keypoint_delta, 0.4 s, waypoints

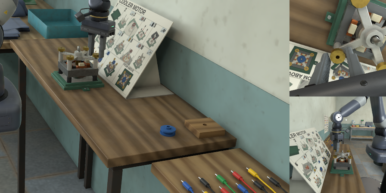R -118 502 1618, 0 100 0, -89 0 45, 31. Camera 1442, 4 37 93, 99 -10 0

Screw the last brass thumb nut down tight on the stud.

R500500500513501502489501497
